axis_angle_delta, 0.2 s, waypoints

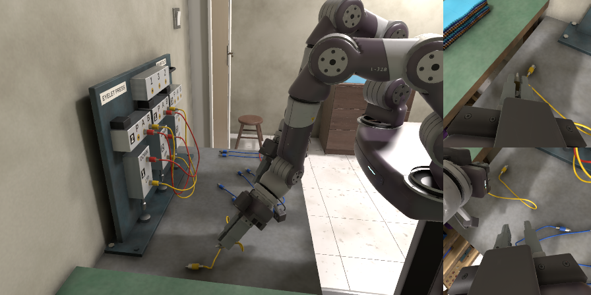R 420 36 141, 41 46 -79, 72 -70 -3, 28. L 499 231 95, 60 48 -64, 46 -86 -21, 12. Base. Camera 430 777 592, 13 -90 -42, -99 -14 0

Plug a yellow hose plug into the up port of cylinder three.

right position: 3.3 4.1 -1.6; rotation: 0.44 0.61 0.66 3.8
left position: -2.5 -1.2 0.0; rotation: -0.36 0.14 -0.92 16.3; gripper: 0.0
base: 0.0 0.0 0.0
